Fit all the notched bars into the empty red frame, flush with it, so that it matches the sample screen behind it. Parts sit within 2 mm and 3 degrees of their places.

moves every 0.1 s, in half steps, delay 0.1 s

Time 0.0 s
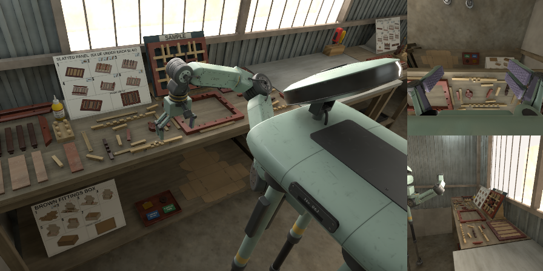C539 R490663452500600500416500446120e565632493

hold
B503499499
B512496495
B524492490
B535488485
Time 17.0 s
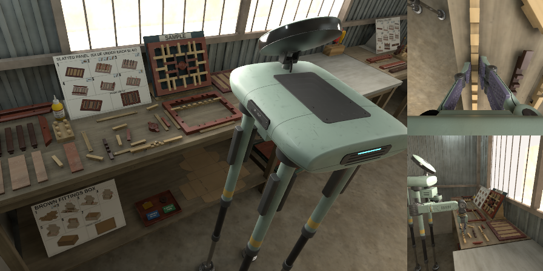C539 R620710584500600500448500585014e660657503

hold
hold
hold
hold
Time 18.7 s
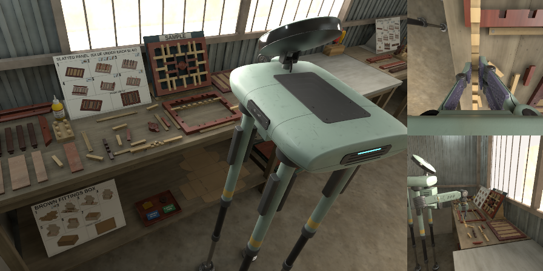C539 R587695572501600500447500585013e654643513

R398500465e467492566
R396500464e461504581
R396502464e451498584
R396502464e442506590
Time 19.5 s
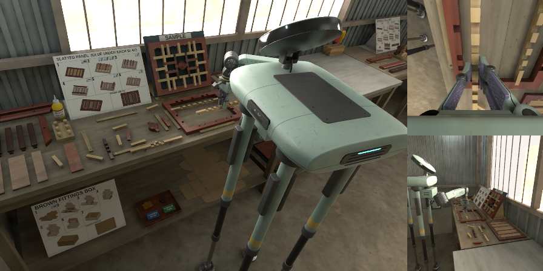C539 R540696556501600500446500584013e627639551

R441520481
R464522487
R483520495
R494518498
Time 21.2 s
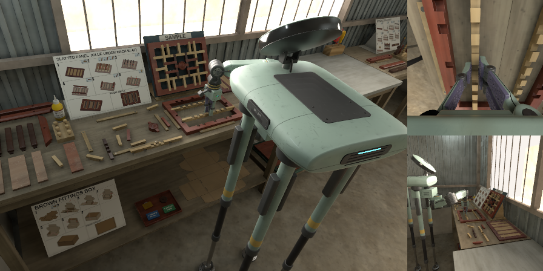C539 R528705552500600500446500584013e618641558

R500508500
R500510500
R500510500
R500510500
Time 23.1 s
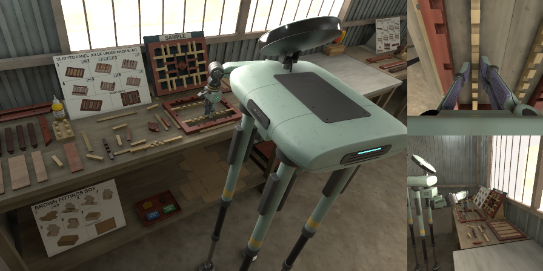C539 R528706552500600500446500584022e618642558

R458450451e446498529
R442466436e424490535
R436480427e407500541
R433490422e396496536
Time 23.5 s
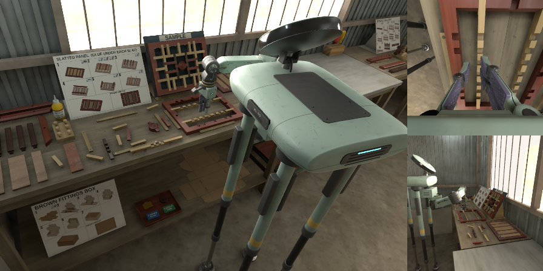C539 R517696539500600501446499584022e603640565

R433496423498502499500e391500532
R431498423e384504527
R433500423e385500514
R434500424e383510509
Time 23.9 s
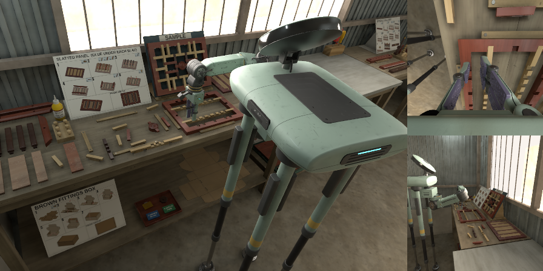C539 R504696524501600500447500585022e584639570

R433500423e383508500
R433502423499502502500e389492485
R433502423e389500481
R436504427e389518479
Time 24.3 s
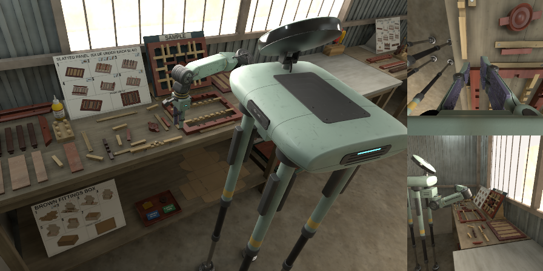C539 R489696508501600500448500585022e559639569

R441506434e405510473
R454508445e429500472
R463510458
R474516474
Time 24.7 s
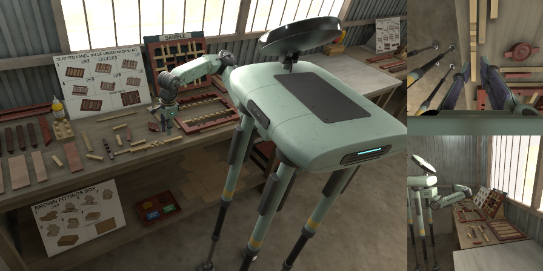C539 R478697494501600500448500585022e538640563

R487518486
R497514497
R500506500
R500502500
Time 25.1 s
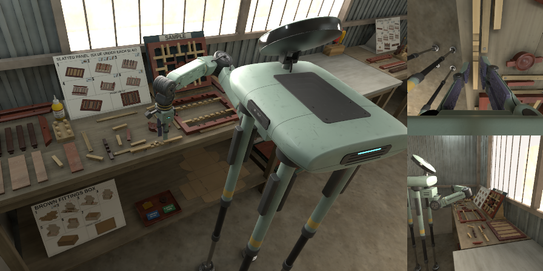C539 R475701491500600500448500585022e533641561

R500502500
hold
hold
hold
R499512502
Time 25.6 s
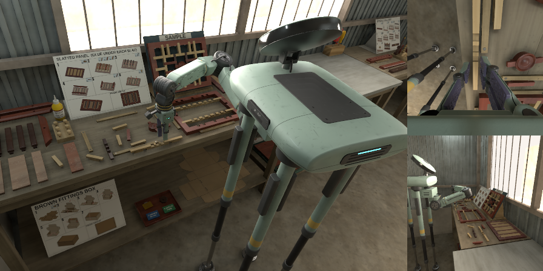C539 R475701491500600500448500585022e533642561

R499526502
R499532502
R500530500
R500524500
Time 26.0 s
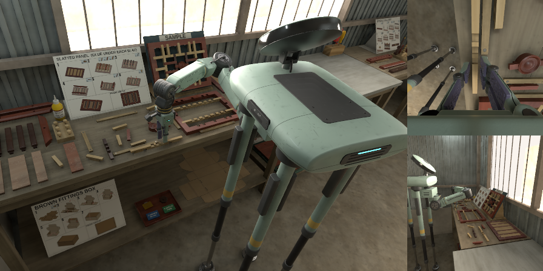C539 R475705492500600500448500585022e532643562

R500516500
R500508500
hold
hold
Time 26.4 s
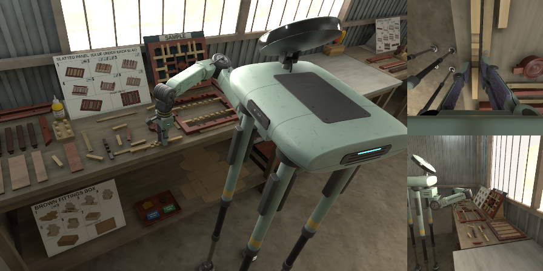C539 R475709492500600500448500585022e532645562

R500500500500500500478
hold
hold
hold
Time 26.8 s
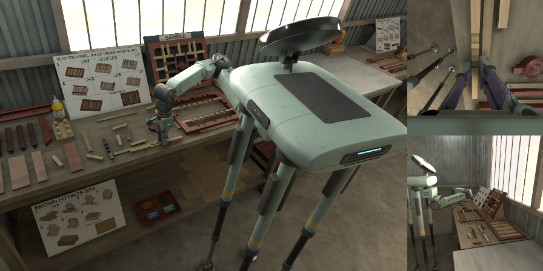C539 R475709492500600500448500585014e532645562

hold
hold
hold
hold
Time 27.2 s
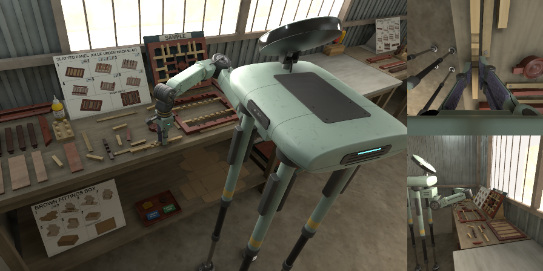C539 R475709492500600500448500585013e532645562

hold
hold
R500474500
R501448503500498500500
R506442518500486500500
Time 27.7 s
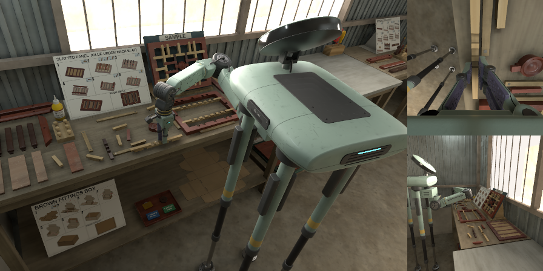C539 R475705492500600500448500585013e532644562

R510450537500472500500
R514464549500464500500
R515478552501462498500
R516488555501462498500
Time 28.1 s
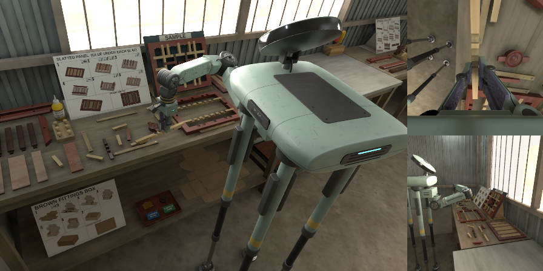C539 R477696500500600500431500572013e539643564

R516492555500462500500
R516494555500462500500
R517494557502462501500
R517498557503462499500e547502513
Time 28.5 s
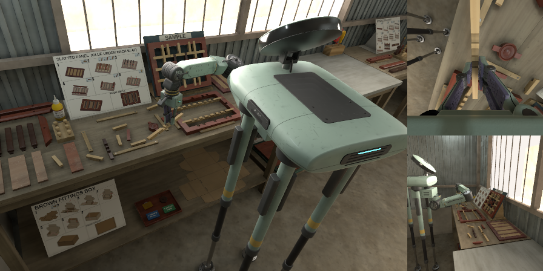C539 R481694513500600500412500547013e550649570

R517498557501460498500e550494510
R516498555500462500500e545506511
R516500555500462500500e546502509
R517500557500462500500e549490503
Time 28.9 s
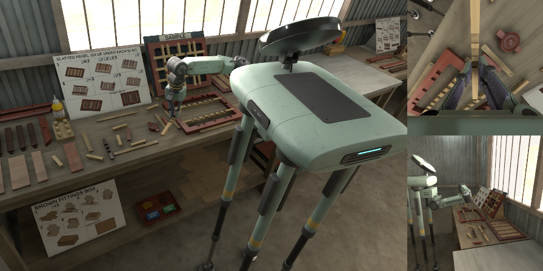C539 R484694524500600499403500523013e558649572

R517500557500462500500
R517502557502462501500e542506505
R517502557503460499500e543492501
R518502555501462498500e539498501
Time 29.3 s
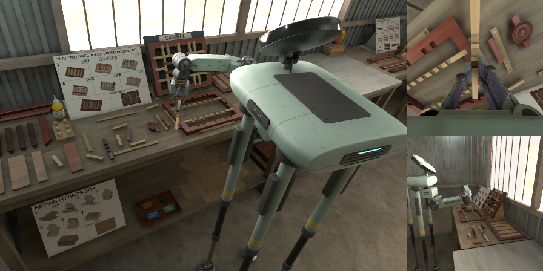C539 R488694537500600500400500494013e568649573

R516504555500462500500e533514503
R517506557500462500500e534510502
R516508555500462500500e534494497
R515512552502464501500e531498498
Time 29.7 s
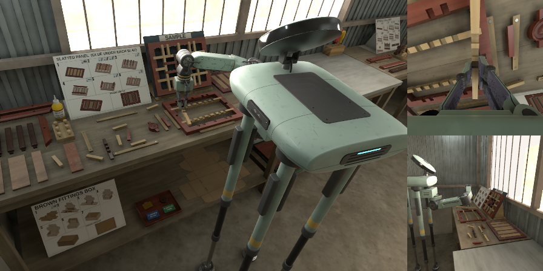C539 R492695550500600499407500462013e578650574

R516518550502466501500e523516501
R511522535500478500500e518520503
R506522518500490500500
R501520507
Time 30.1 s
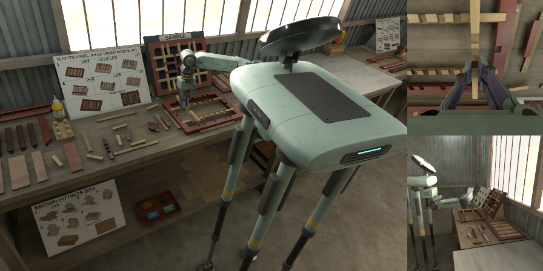C539 R494699558500600499415500447013e582653574

R499516502
R500510500
R501506498
R500506500
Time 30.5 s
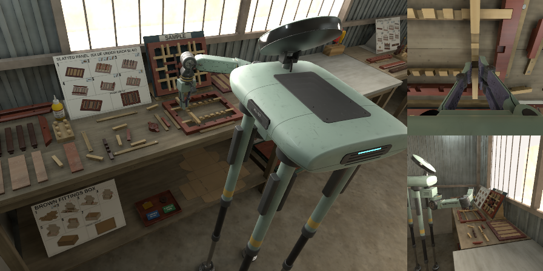C539 R494702558500600500416500446013e582654574

hold
R500502500
hold
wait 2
R501504498
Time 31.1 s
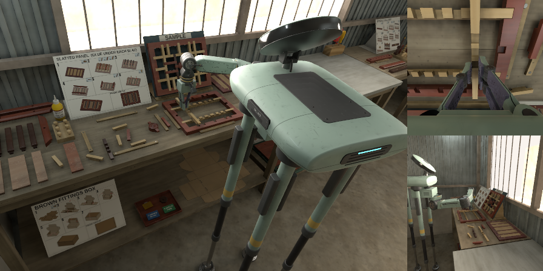C539 R494703558500600500416500446013e583655574

R499510497
R500512500
R500510500
R500510500
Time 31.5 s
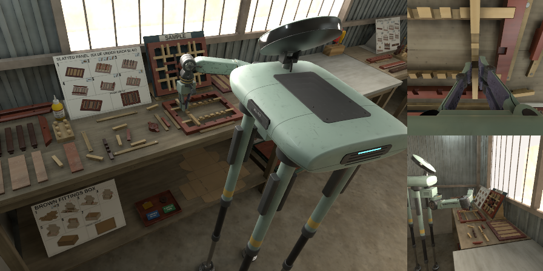C539 R494705558500600500416500446013e583655574

R500510500
R500510500
R500510500
R500510500
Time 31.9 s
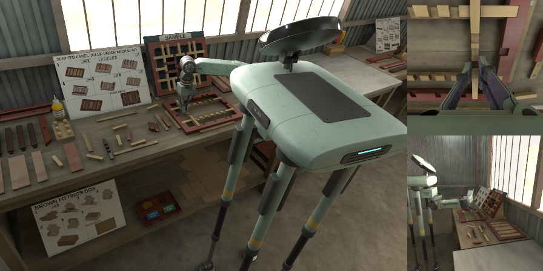C539 R494707558500600500416500446013e583657575

R500510500
hold
hold
R500502500500500500510
R500502500500500500509
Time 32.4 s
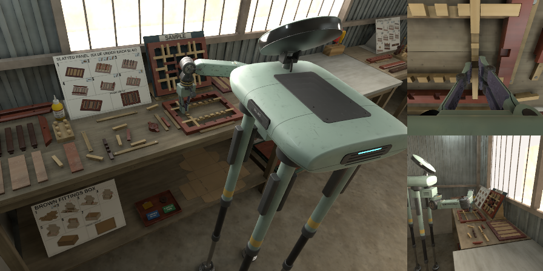C539 R494708558500600500415500447013e583657575

hold
hold
hold
hold
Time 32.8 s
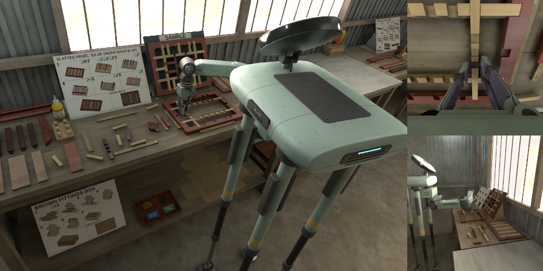C539 R494708558500600500415500447022e583658575

R504474502
R510450507500504500500
R540448524500514500500
R569462542500526500500
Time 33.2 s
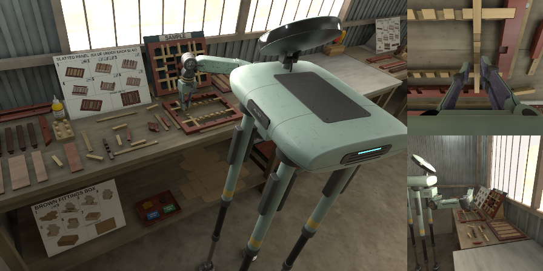C539 R496702559500600500414500449022e584655574

R586474554500532500500
R592486554500536500500e596466463
R592496554499536497500e594464458
R592498554499538497500
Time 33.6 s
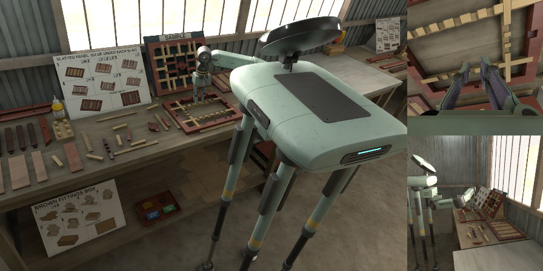C539 R515697570500600500404500471022e602651569

R591498556500538500500
R591500556500536500500
R591500556501536498500
R591500556501536498500
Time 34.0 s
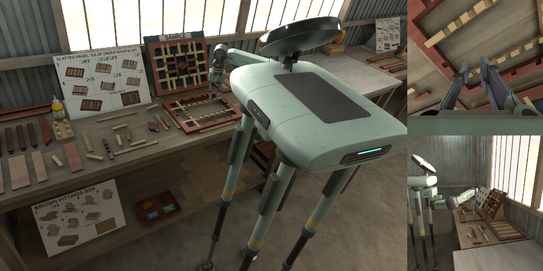C539 R535697583499600499400499499022e620650560

R591500556501538498500
R593500557500538500500
R593500557500536500500
R593500557501536498500
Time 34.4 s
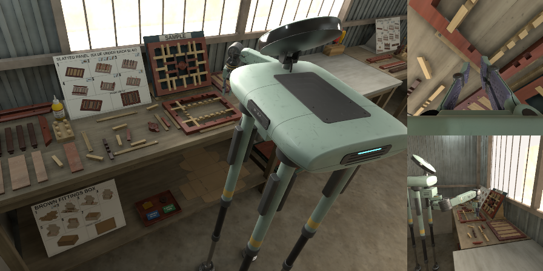C539 R555697595499600499404499526022e631651552

R594500555501538498500
R592500554501538498500
R591500556501536498500
R589500556501536498500
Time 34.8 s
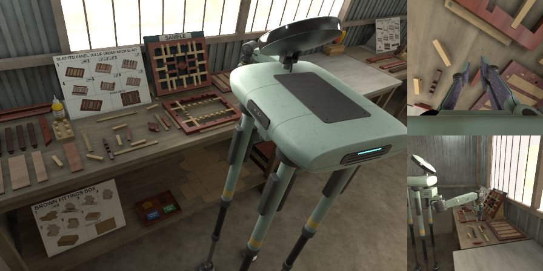C539 R575697607500600499415500552022e638652545

R591500556503538499500
R589502556503536499500
R588504553501534498500
R579506549500530500500
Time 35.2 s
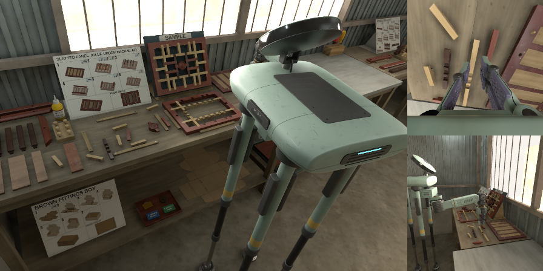C539 R595697619500600500432500574022e640652543

R567508542503524499500
R551512533503516499500
R532514522
R515516511501502498500
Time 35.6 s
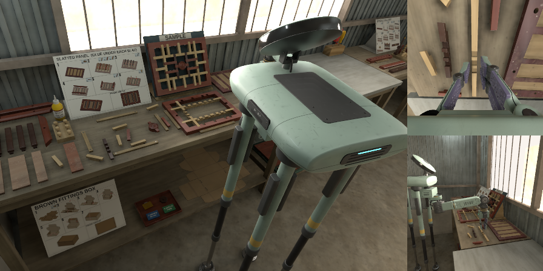C539 R608699627499600500445500583022e640653544

R505514504
R500510500
hold
hold
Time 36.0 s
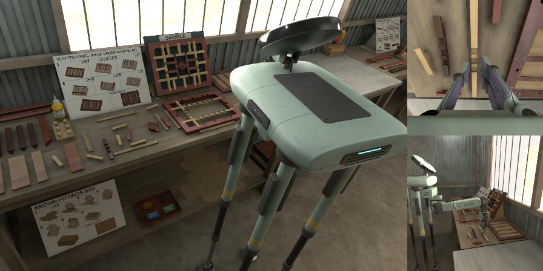C539 R610702628500600500445500584022e640654544

hold
R499512497
R498526495
R497532497
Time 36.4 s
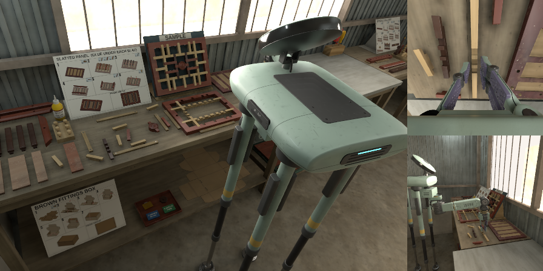C539 R609703628500600500445500584022e640655544

R498530499
R500524500
R503518499
R500510500
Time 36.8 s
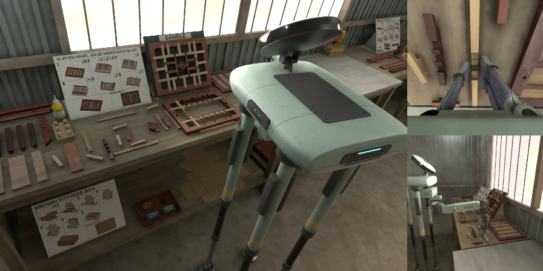C539 R609709627500600500445500584022e641658544

R500502500
hold
R500498500500500500478
R500500500
hold
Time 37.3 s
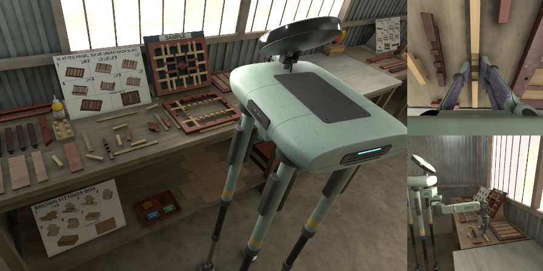C539 R609710627500600500445500584022e642659543

hold
hold
hold
hold
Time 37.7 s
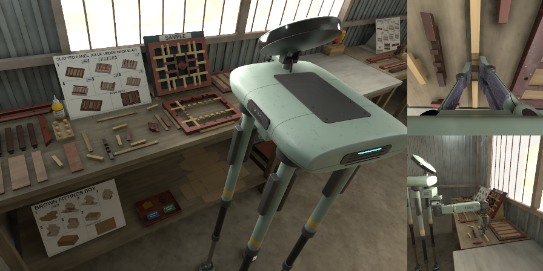C539 R609710627500600500445500584014e642659543

hold
hold
hold
R500474500
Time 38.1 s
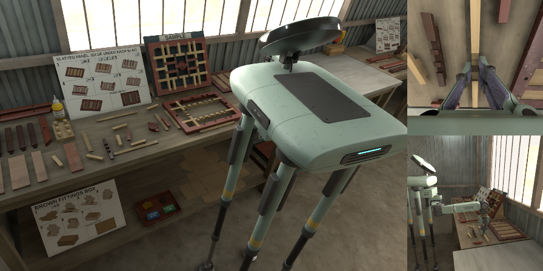C539 R609710627500600500445500584013e642659543

R497448497500498500500
R480440485500486500500
R462448473500472500500
R450462465500464500500
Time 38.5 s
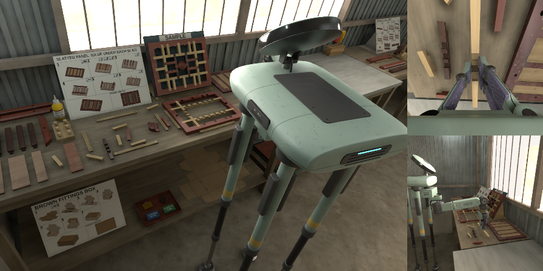C539 R606700625500600501439500579013e641654543

R445476461498462499500
R441486460498462499500
R441492460499462502500
R442496458499462502500
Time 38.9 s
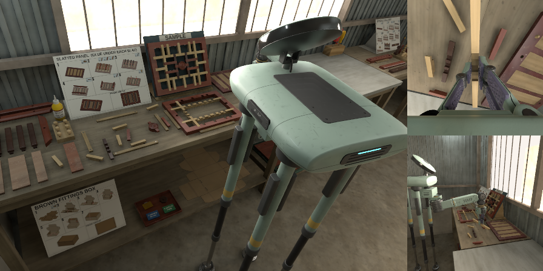C539 R594695617501600501419500559013e641651541

R444498459499464502500
R439498459500462500500
R441500460498462499500
R444500459497462501500
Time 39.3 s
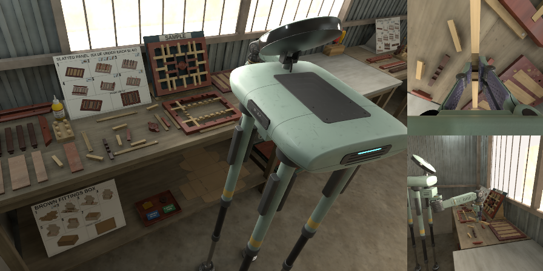C539 R581695608501600501406500534013e641651541

R442500458499462502500e492484503
R441500460500462500500e489466500
R441498460500462500500e486478507
R442500458499462502500e486494513
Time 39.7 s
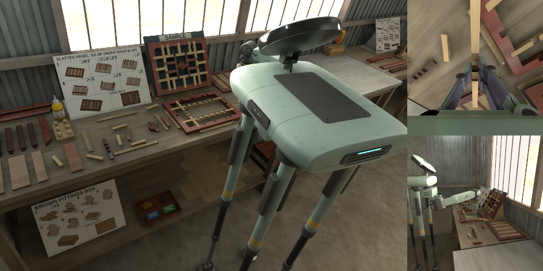C539 R569695598501600501400501505013e639648543

R442502458499462502500e483502519
R442502458500462500500
R441504460500462500500
R441506460500462500500
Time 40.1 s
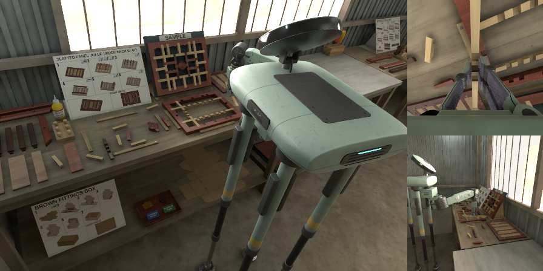C539 R556695589500600501403501477013e636647546

R441508460497462501500
R447514462497466501500
R453520467500472500500
R469522476500482500500
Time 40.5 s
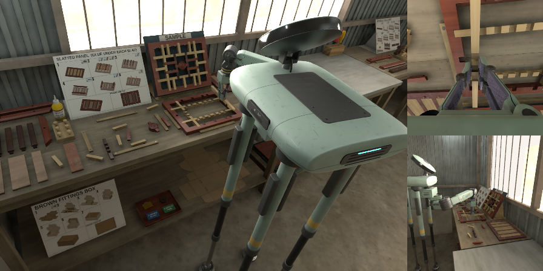C539 R543698580500600501414501449013e629649554

R483522488499492502500
R495518496
R500514500
R500512500
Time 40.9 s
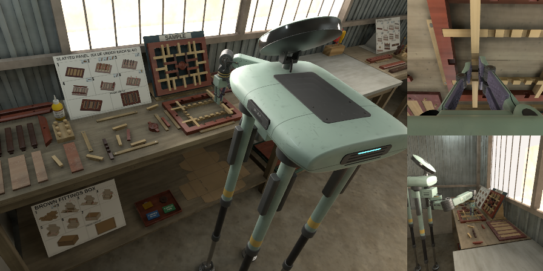C539 R541702578499600500416500446013e628651555

R500508500
R500504500
R500504500
hold
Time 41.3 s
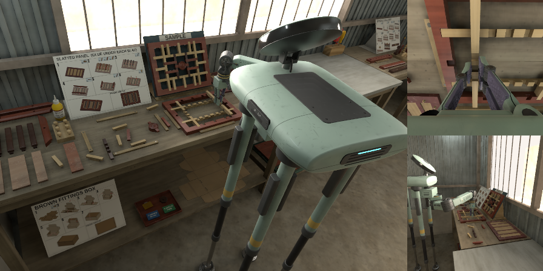C539 R541703578499600500416500446013e628652555

hold
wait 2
R500504500
R501508498
R501510498
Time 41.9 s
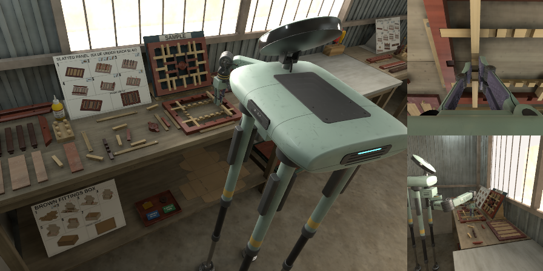C539 R541704578499600500416500446013e628653555

R500512500
R500512500
R500510500
R500508500
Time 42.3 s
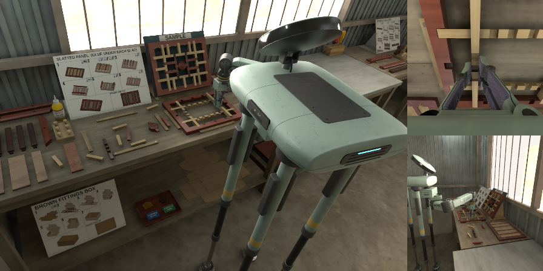C539 R541707578499600500416500446013e628654555

R500510500
R500512500
R500512500
R499510502
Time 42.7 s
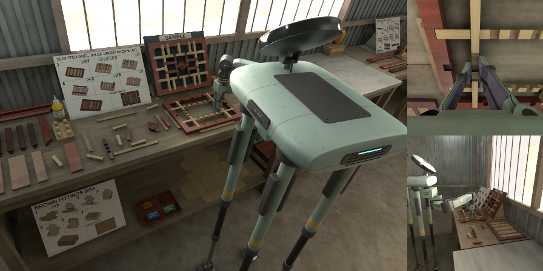C539 R541708578499600501416500446013e629655555

hold
hold
R500502500502500501510
R500502500502500501508
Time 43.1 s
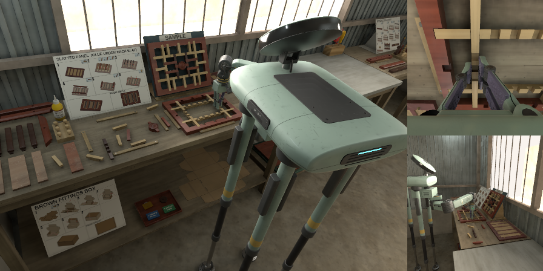C539 R541709578500600500416500446013e628655556

hold
hold
hold
hold
R498472499
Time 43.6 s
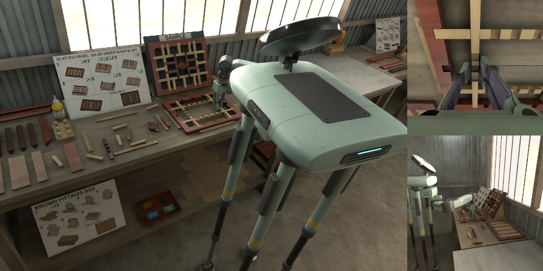C539 R541709578499600500416500446022e628655555

R492446494
R467444471
R438458445
R422474434
